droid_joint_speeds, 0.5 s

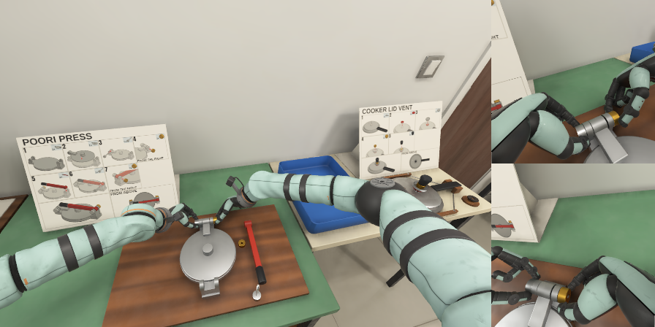R joints 70 39 -81 70 117 -43 73, 549 -38 43, -38 74 -55, 80 -4 -59, 11, tips 11 22 104, 14 55 103, 6 38 53. L joints 60 41 -71 87 57 -39 92, 550 31 46, -10 -59 -80, -100 4 9, 8, tips 15 -24 104, 14 -53 105, 5 -38 53. Torso joints 270. Base. Head -13 33. Camera 133 -21 608, 75 -19 -63, -23 -97 2

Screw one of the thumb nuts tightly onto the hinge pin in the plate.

[-0.19, 0.18, 0.00, 0.55, -2.15, 0.63, 1.17, 1.00, 0.009, 0.055, -0.020, 0.005, -0.040, -0.014, 0.000, -0.001, 0.011, 0.00, 0.00, 0.00, 0.00, 0.00, 0.00, 0.00, 1.00, 0.002, 0.004, 0.002, 0.001, -0.002, 0.000, 0.000, 0.000, 0.000, 0.000, 0.000, 0.000, 0.000, 0.00, 0.00]
